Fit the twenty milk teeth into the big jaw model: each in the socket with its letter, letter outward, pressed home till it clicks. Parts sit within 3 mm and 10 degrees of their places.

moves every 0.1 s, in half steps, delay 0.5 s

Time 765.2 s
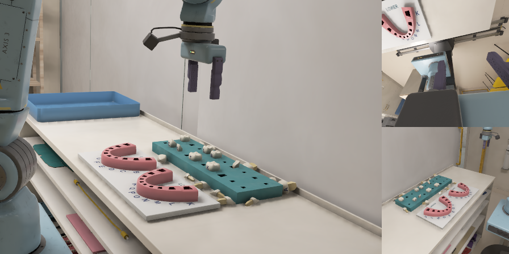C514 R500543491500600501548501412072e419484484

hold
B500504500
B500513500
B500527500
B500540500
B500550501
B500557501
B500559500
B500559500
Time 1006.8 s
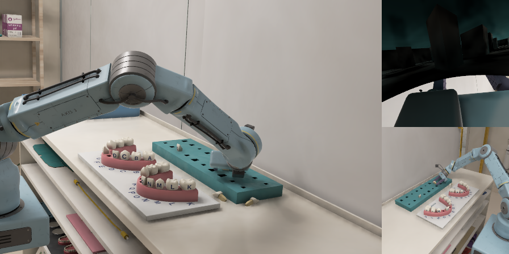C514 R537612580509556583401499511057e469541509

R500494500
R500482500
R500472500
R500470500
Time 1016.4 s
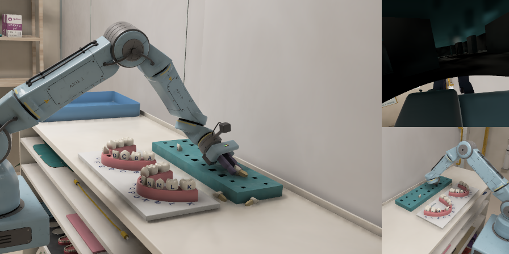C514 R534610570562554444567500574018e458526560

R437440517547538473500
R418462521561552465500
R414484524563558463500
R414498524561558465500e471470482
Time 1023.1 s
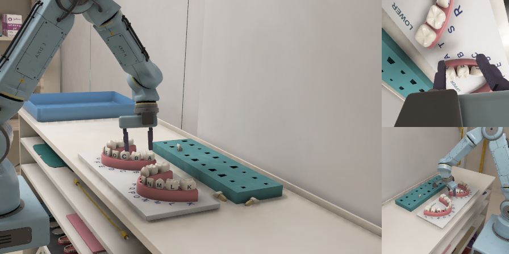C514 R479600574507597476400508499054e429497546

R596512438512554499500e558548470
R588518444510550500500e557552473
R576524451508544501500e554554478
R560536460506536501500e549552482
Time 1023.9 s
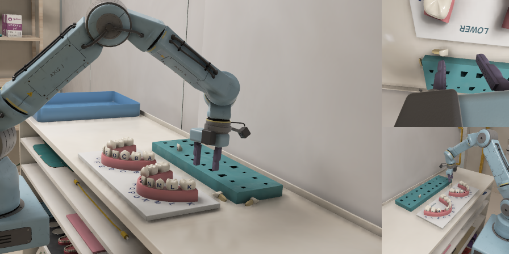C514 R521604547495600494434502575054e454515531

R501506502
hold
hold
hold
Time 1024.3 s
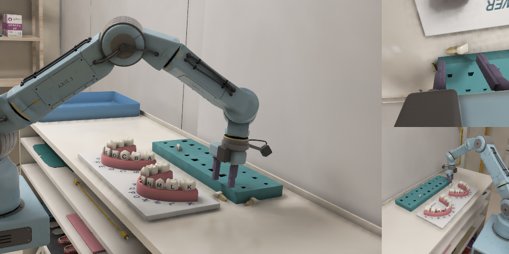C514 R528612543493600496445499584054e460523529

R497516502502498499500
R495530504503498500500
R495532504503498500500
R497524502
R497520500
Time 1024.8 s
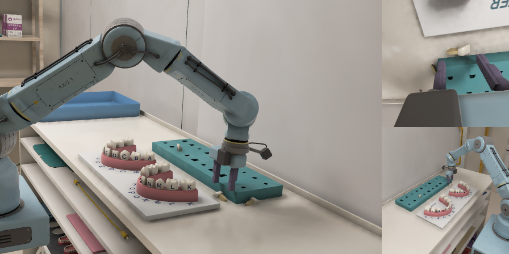C514 R528613543494600496445500583054e461523529

R498516501
R498510501501500502500
hold
hold
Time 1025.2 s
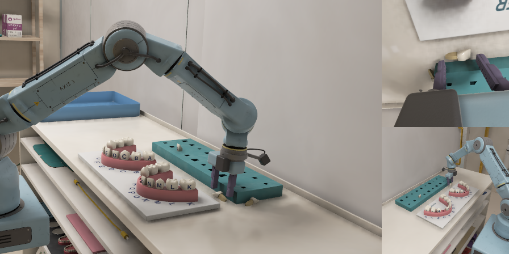C514 R527618543494600498444498583054e462525529

hold
hold
hold
R497508502500500500460
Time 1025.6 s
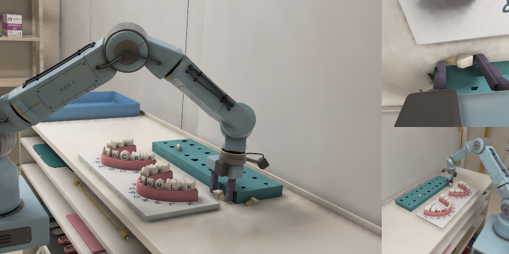C514 R527620543494600498444498583054e463526529

R497506502500500500460
R498504504501500502460
R500500500501500502460
R502500499500500500490
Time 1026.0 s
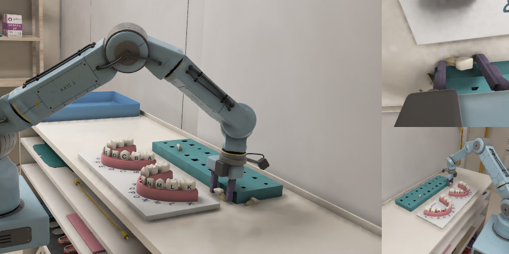C514 R527620543494600498444498583054e463526529

R500500500500500500482
hold
hold
hold
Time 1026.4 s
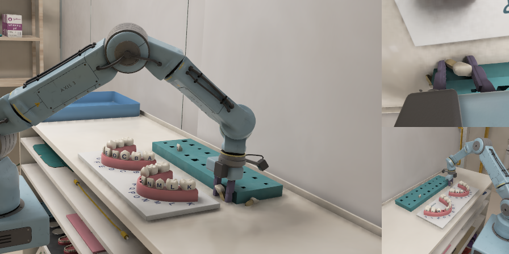C514 R527621544494600498444498583025e463526529

hold
R500494500
R500484500
R500470500
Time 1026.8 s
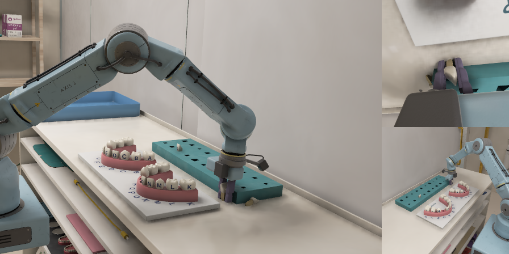C514 R527621543494600498444498583016e463526529

R500458500
R500456500
R500466500
R500480500e493494495
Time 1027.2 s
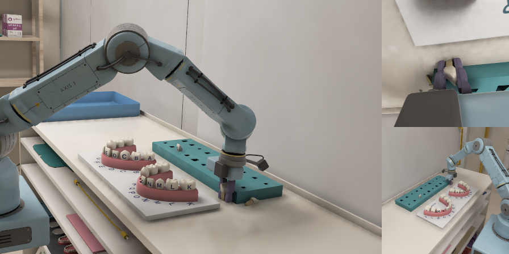C514 R527620543494600498444498583016e462526529

R500490500
hold
hold
hold
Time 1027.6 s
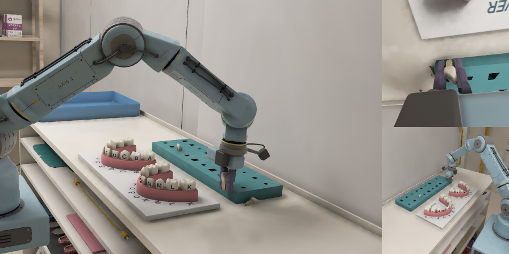C514 R527612543494600498444498583015e460522529

hold
R507496505509496495500
R515494509521490491500
R521494514533482487500
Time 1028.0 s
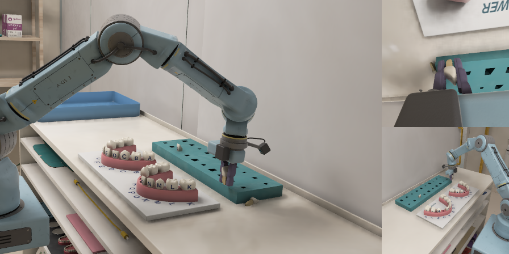C514 R527610543494600498444498583015e459522529

R528498519542478482500
R530498522547476479500
R530496519546476477500
R529496521546478474500e507542411
R530496522546480471500e507554408
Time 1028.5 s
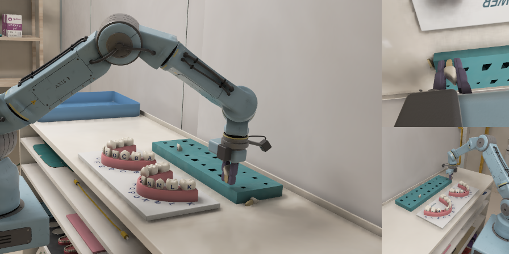C514 R529609545499599512437490577015e459522523

R532496521545480470500e508566410
R530494519544480468500
R530494519545482467500
R529494518544484465500
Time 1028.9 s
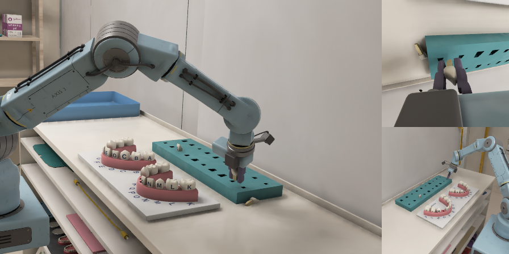C514 R536609550509589545423478560015e460528506

R531496517543486464500
R528500516541490465500
R525510513535492470500
R519518511526494475500
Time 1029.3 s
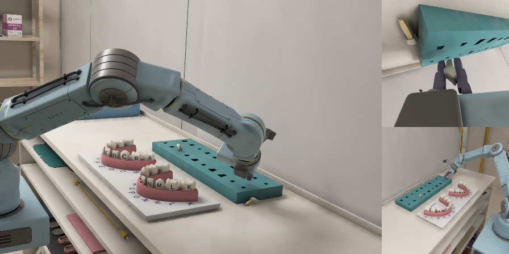C514 R541608554518570569412480543015e461539492

R512522506518498484500
R505522503509500493500
R501514502
hold
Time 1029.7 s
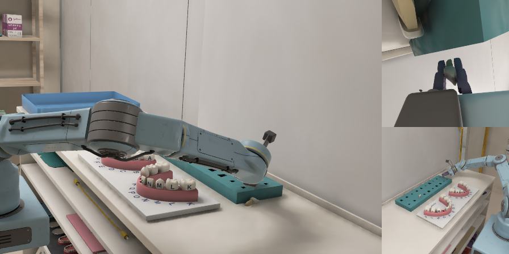C514 R548607558525537590404494529015e464567478

hold
R498506501
R498510501
hold
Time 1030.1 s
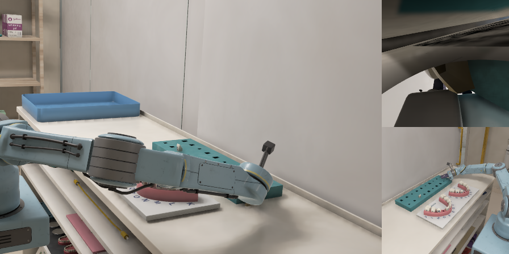C514 R550611559526527593404499528015e465577477

hold
R500510500498500501510
R500510500497500500508
hold
hold
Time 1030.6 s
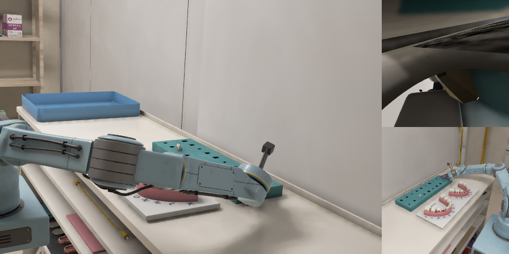C514 R550611559527526593404499528015e465577477

R497508492
R493502475
R491490466496498501500e486484483
R494474467491500502500e486468485
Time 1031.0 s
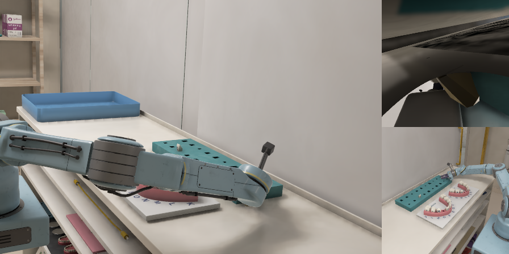C514 R550611559527526593404499528023e465578476

R493470472484498505500
R488480461471498508500
R487494454466500509500
R489502463472500509500
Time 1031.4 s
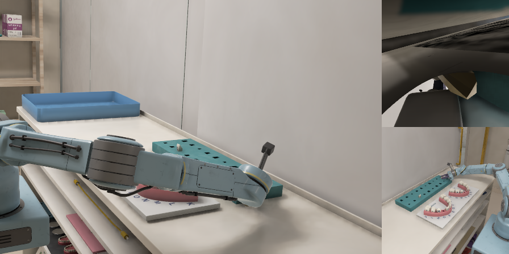C514 R549611556527527592404499528024e463576474

R494506479479498506500
R499508498490498503500
R502506509
hold
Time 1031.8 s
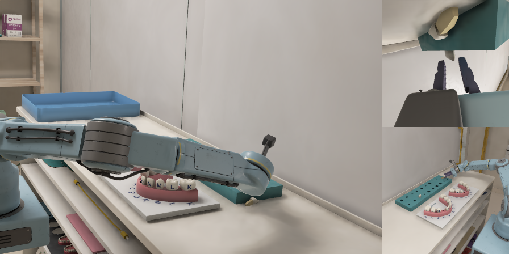C514 R548607549525539589404499527024e461566474

hold
hold
hold
hold
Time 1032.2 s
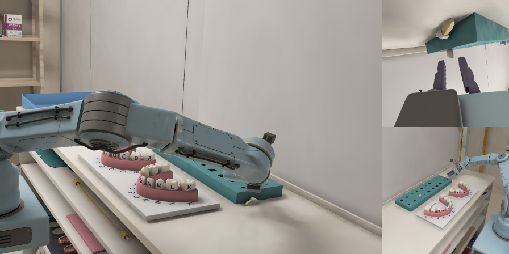C514 R546608545522554582404499527024e461557477

R504508512500502500500
R506514523
R505514526
R503510520
R504510515
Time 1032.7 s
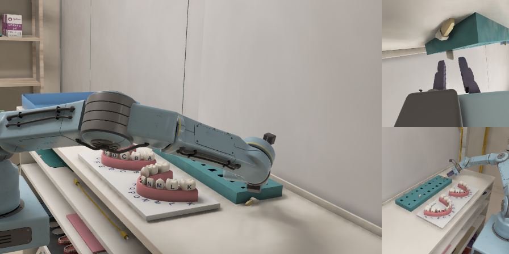C514 R546608545522553582404499527024e461557477

R501508512
R501504507
hold
hold
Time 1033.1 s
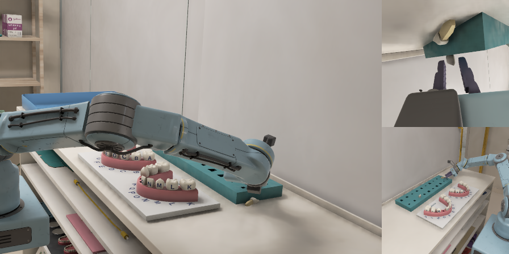C514 R547610550523553581404499528024e462558479

hold
R500500500500500500476
hold
hold
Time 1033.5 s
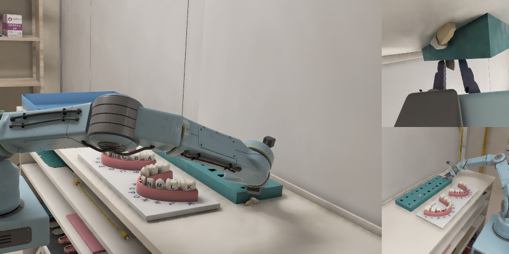C514 R548612552523554581404499528024e463559481

hold
hold
hold
R500488500
R500468500
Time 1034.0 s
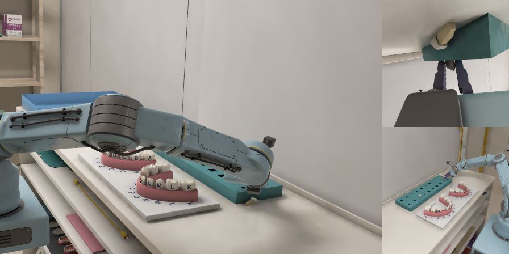C514 R548612552523553581404499528017e463559481

R492444503498500501500
R479426512492500503500e480432510
R453432527481498508500e471406525
R422454543467496513500e463380547
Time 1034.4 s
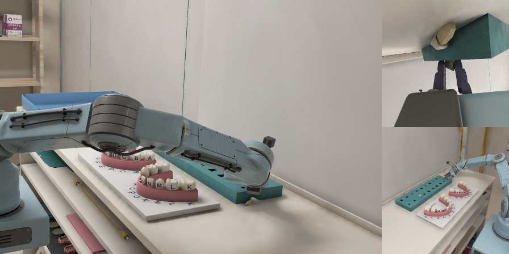C514 R548611552523554581404499528015e463558481

R398480555458494515500e460374569
R389496556455492517500e458380586
R388504558454492519500e458392602
R389506556452494517500e458408609
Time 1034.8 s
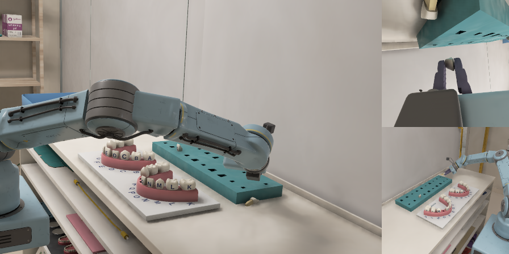C514 R544599553522557579404499528015e459544484

R388504558454494516500e455420611
R386502559455494515500e454432613
R386502559455496515500e453446608
R386502559456496512500e453458603
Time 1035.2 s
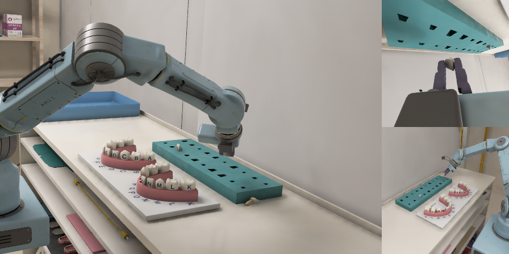C514 R525595563513578562403496525015e452524495

R387500560456494509500e457468597
R389500559458494508500e461478589
R389500559458496505500e465486586
R389500559460496504500
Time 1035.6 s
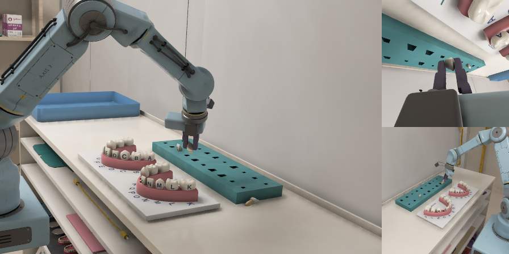C514 R498596577500596529403493522015e440503524

R395500557461496502500
R401502552464496503500
R413508548468496502500
R432514536476498501500
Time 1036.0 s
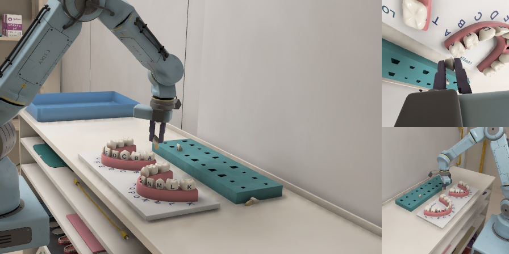C514 R473596589493600497402494521015e431498544

R453520524483498501500
R473522514491498502500e513518526
R489518506497500502500
R498510501
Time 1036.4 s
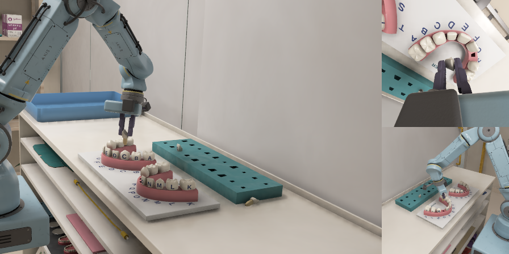C514 R454596599493596472402498519015e427498556

hold
hold
hold
hold
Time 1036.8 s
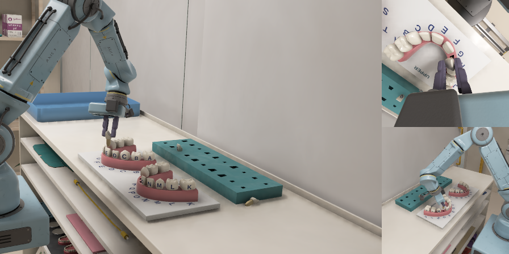C514 R442601605492591459402500518015e428502566

R499506498499498498500
R497514500496498498500
R498518501
R500520500
R500520500
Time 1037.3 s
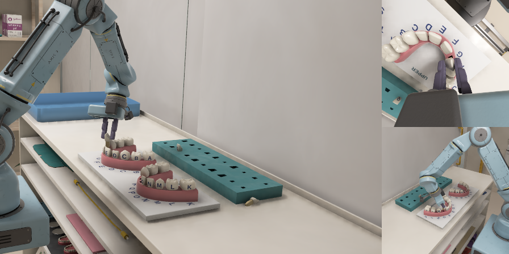C514 R442601605492591459402500518015e428502567

R498522501
R500522500
R500520497
R500518497
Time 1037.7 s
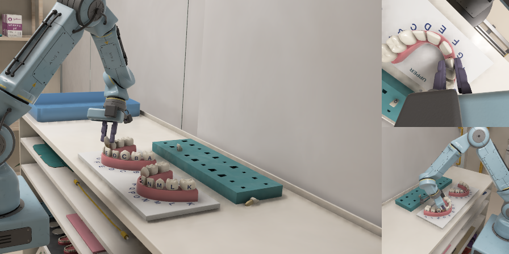C514 R442605605493590457401501517015e429504569

R499518496
R499520496
R499518496
R500512497
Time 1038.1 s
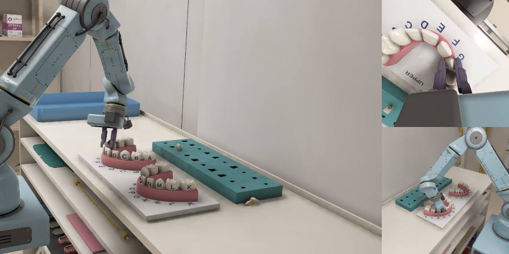C514 R442609605493590457401501517015e431506571

R500504497
R500500500
R500496500
R500494500
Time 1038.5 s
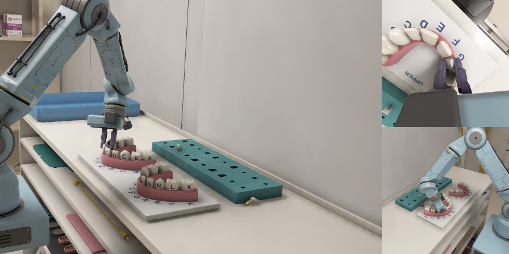C514 R442609605493590457401501517015e431506571

hold
hold
R500494500500500500539
hold
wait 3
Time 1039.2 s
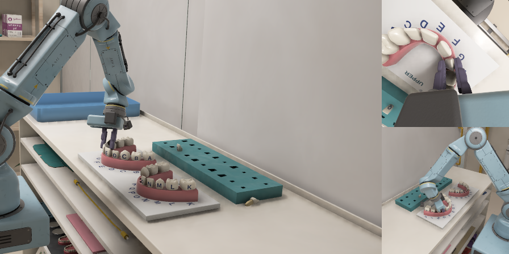C514 R442609605493590457401501517015e431506571

hold
R501492504
R504474512
R511464507502494503500e498492484
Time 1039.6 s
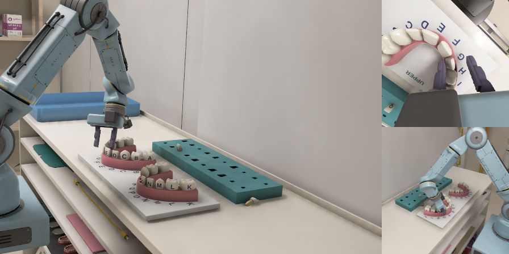C514 R442608605494590457401501517051e430505570

R518468494505484509500
R537480476508464517500
R556490458513440526500
R568498447516428530500
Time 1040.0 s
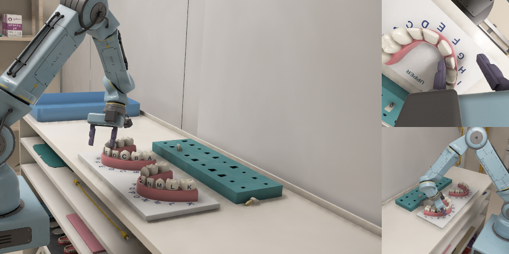C514 R442607606493590457401501517055e430505570

R571502445518424529500e532500437
R572502446517422528500e533504436
R572502446515422526500e532508437
R569502449517424525500
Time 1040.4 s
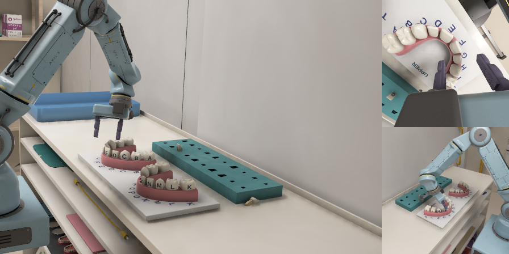C514 R448601603493591460400491497055e430503565

R567502450517424522500
R568502447516422520500
R568502447516422518500e529518439
R566500448515424516500e533524431
